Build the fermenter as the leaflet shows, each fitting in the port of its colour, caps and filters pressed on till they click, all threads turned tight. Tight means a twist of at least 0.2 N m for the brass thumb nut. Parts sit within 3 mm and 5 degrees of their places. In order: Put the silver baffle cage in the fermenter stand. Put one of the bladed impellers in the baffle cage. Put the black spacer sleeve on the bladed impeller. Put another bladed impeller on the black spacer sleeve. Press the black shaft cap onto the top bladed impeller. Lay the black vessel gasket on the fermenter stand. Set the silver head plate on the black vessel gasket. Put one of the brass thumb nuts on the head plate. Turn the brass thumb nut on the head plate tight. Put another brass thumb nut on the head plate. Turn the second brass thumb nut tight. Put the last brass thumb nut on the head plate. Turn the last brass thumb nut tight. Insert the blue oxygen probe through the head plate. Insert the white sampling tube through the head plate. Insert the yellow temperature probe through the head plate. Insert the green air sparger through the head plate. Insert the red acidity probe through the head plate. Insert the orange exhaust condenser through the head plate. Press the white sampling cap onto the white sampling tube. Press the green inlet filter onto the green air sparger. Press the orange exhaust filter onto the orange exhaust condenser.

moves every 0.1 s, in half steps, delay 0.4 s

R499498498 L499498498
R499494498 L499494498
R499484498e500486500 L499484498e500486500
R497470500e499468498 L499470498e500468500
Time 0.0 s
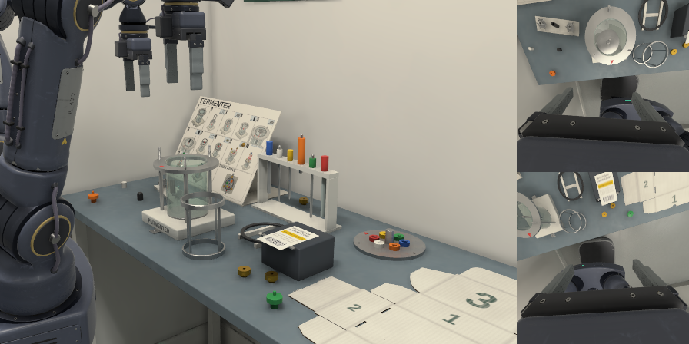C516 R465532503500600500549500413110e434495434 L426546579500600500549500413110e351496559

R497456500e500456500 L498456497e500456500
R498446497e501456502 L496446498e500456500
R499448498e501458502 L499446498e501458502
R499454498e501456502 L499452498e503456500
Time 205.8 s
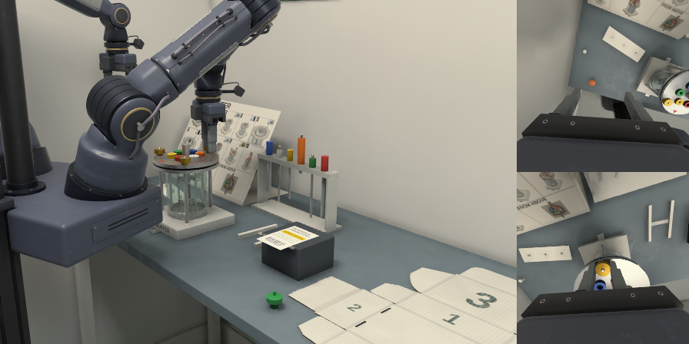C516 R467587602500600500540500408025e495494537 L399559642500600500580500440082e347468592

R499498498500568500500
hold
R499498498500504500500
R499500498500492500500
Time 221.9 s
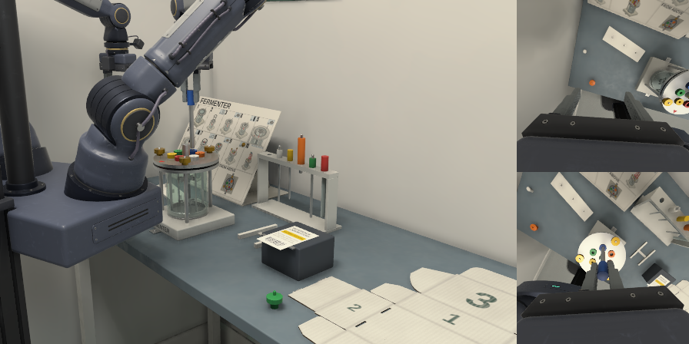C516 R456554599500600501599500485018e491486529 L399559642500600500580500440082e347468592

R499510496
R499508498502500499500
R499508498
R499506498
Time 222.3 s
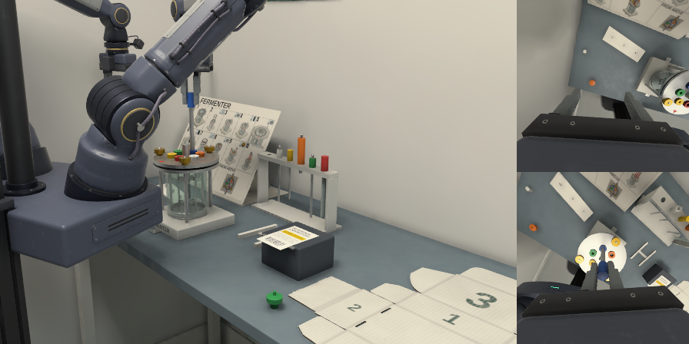C516 R456556599500600501599500485018e491487529 L399559642500600500580500440082e347468592

hold
hold
hold
R499518498
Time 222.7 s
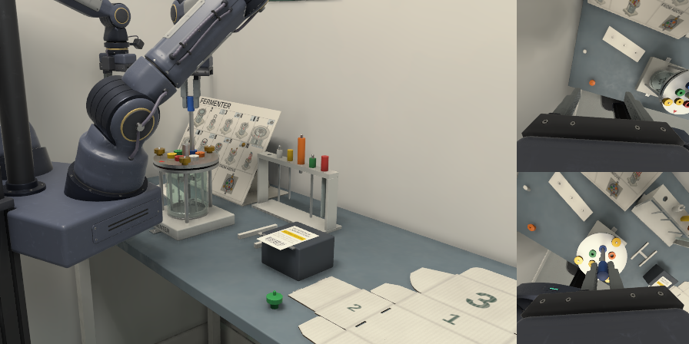C516 R456558599500600501599500485018e492487530 L399559642500600500580500440082e347468592

R499540498e512518514
R499558498e517526520
R499568498
R499572498
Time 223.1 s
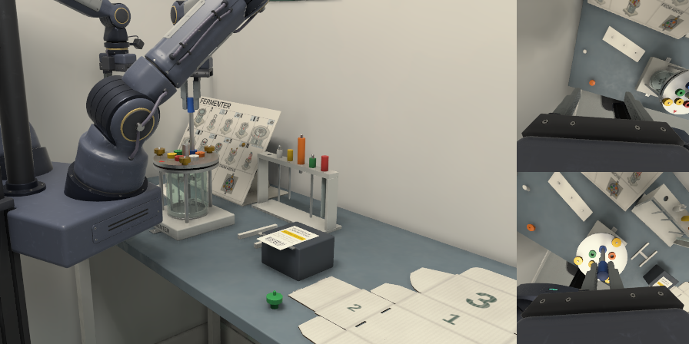C516 R456559599500600501599500485018e492487530 L399559642500600500580500440082e347468592

R499568498
R499552498
R500536497
R499520498
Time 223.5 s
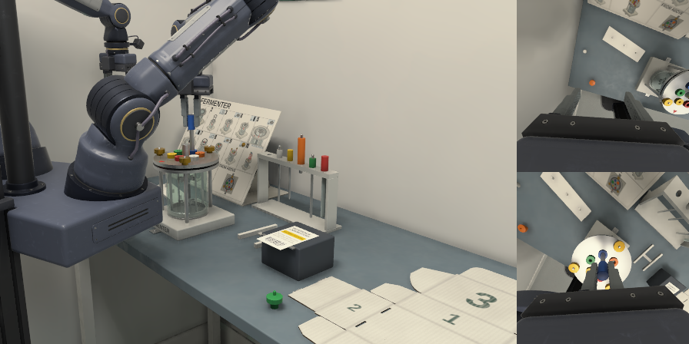C516 R456572599500600501599500485018e494492533 L399559642500600500580500440082e347468592

R499512498500500500510
R499506498500500500507
hold
hold
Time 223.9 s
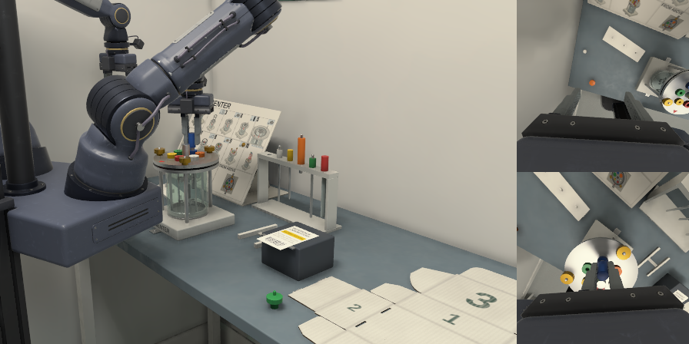C516 R456583599500600501599500485018e496496537 L399559642500600500580500440082e347468592

R499494498e504506499
R499472498
R502446499
R507426500
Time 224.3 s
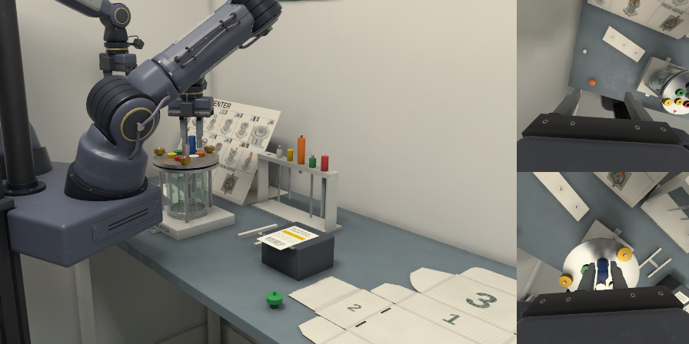C516 R456584599500600501599500485025e496497538 L399559642500600500580500440082e347468592

R522422504498500501500
R550442511e505496479
R580468519e516512484
R598490524e520520491
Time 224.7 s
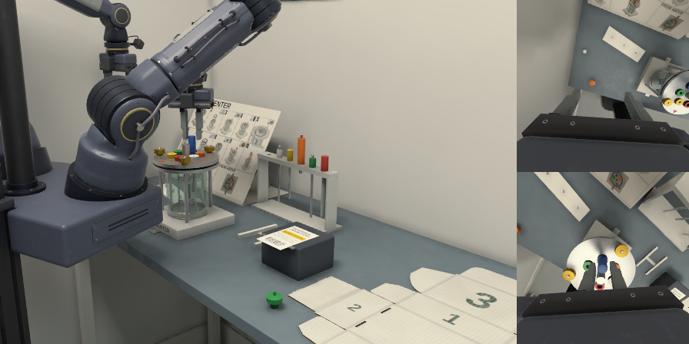C516 R456577599500600501599500485025e496495536 L399559642500600500580500440082e347468592

R603498525e522524497
R607502527e521528502
R609504526e520532508
R605508526e519534513
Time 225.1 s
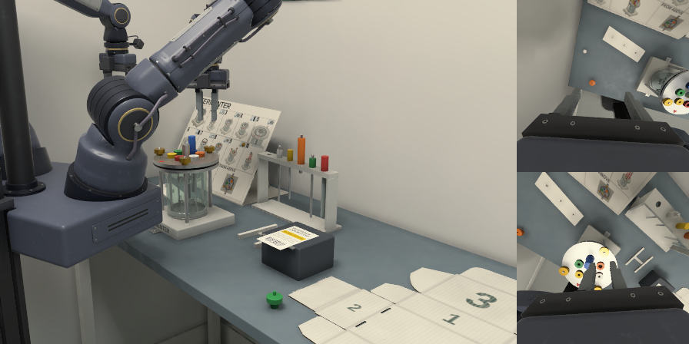C516 R469566602499600500599501485025e496493531 L399559642500600500580500440082e347468592

R605514526e517536520
R599522525e515540524
R591530521e514544527
R560534516e512536521
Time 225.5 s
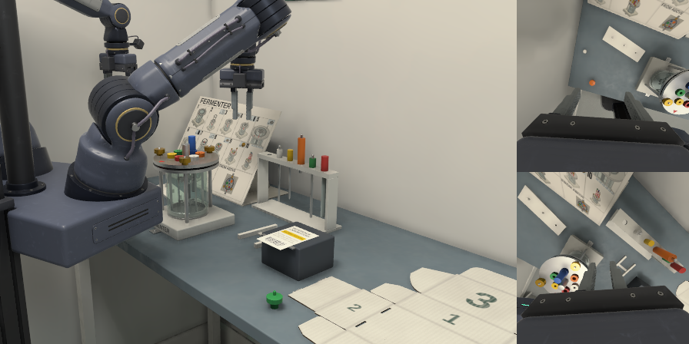C516 R491567608499600500599501485025e501498530 L399559642500600500580500440082e347468592

R532534507e509526513
R511526502
R503516500
R497506500
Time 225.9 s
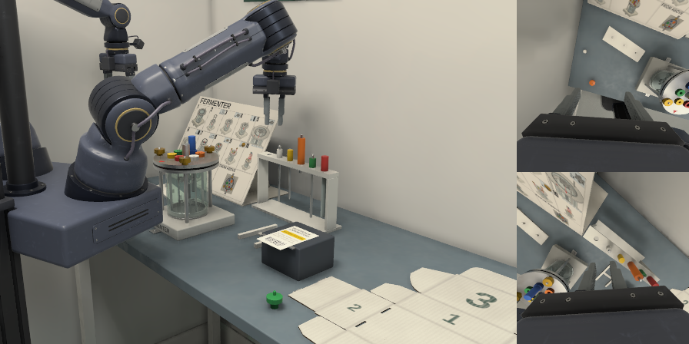C516 R512572613499600500599501485025e504506535 L399559642500600500580500440082e347469592

hold
hold
hold
hold
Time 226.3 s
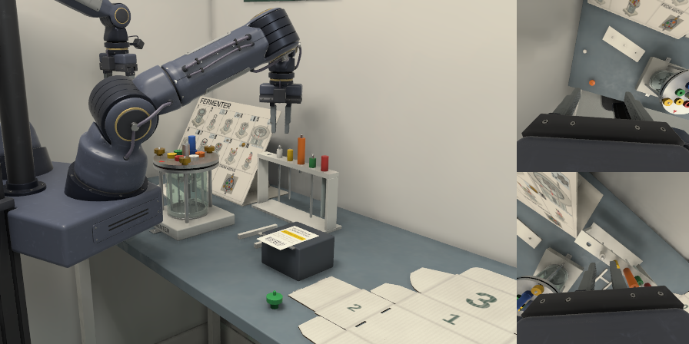C516 R514577614500600500599500485025e506510536 L399559642500600500580500440082e347468592

hold
R497498500
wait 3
R497516500
R497536500
R499552498
R499554498
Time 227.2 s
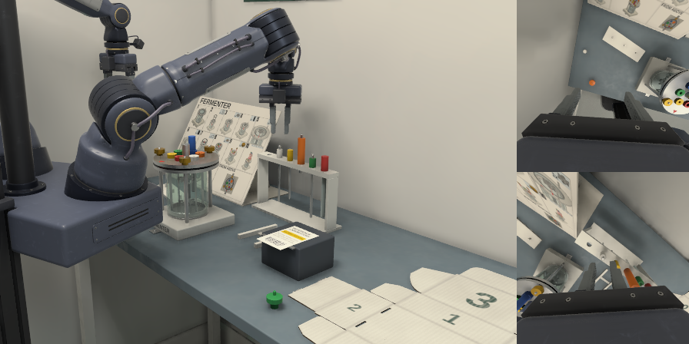C516 R514578614500600500599500485025e505510536 L399559642500600500580500440082e347468592

R497544500
R497532500
R499520498e505518504
R499512498
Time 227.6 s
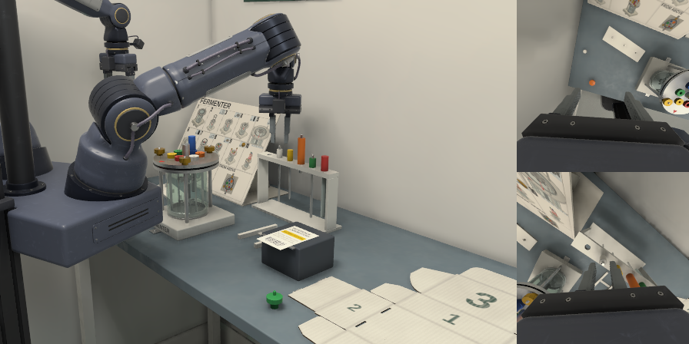C516 R514586614500600500599500485025e506513537 L399559642500600500580500440082e347468592

R499504498
hold
hold
R499498498500500500475
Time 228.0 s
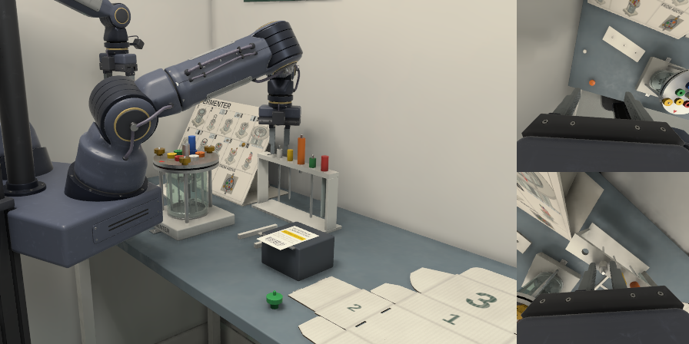C516 R514593614500600500599500485025e508516538 L399559642500600500580500440082e347468592

hold
hold
hold
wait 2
R499494498
